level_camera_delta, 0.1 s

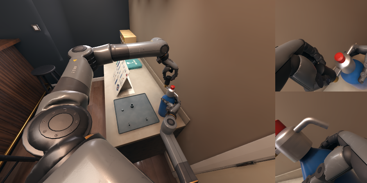R 236 512 443, -20 20 96, 98 -1 21, 80, tips 28 -7 124, 27 85 125, 6 94 125, -17 93 121. L 204 358 496, -1 100 0, -100 -1 0, 24, tips 19 -26 123, 25 -67 124, 6 -66 123, -13 -42 57. Base. Head 36 44. Camera 690, 0 70 72, 100 0 0

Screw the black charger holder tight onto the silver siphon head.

R504516500498499501485t492541501i498473496m500485499r501493501 L503502504499522500485t500475491i499512497m500508497r500501500 B500500500 E500500
